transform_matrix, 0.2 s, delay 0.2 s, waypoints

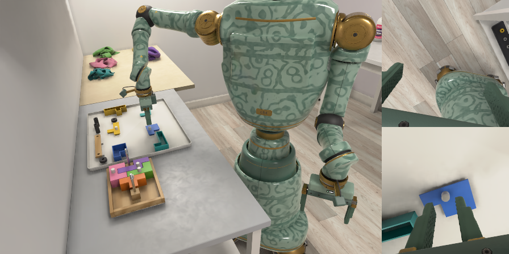R 263 -466 821, 0 0 -100, -77 -64 0, 28. L 401 254 710, 0 0 -100, 0 -100 0, 110. Base. Camera 1073 196 1373, -75 -42 -51, -45 89 -7
right matrix: 0.637 -0.771 -0.001 0.263 -0.771 -0.637 -0.004 -0.466 0.002 0.003 -1.000 0.821; gripper: 0.028
left matrix: 1.000 0.000 -0.001 0.401 0.000 -1.000 0.000 0.254 -0.001 0.000 -1.000 0.710; gripper: 0.110
base: 0.000 0.000 0.000

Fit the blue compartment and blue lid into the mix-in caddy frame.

right matrix: 0.637 -0.771 -0.001 0.264 -0.771 -0.637 -0.004 -0.466 0.003 0.003 -1.000 0.818
left matrix: 1.000 0.000 0.000 0.401 0.000 -1.000 0.000 0.254 0.000 0.000 -1.000 0.709
